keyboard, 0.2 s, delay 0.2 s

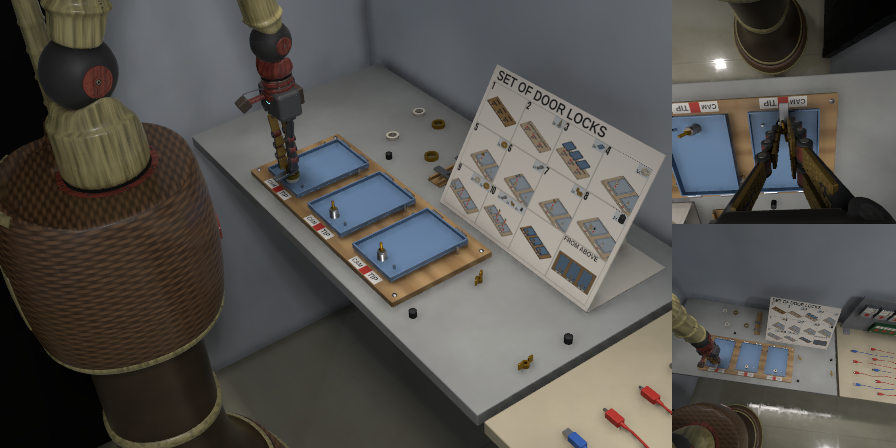R -206 1067 1634, 0 100 0, -52 0 86, 11. Base. Camera 1959, -6 61 79, 99 10 0

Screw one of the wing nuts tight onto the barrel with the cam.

> e24 x11
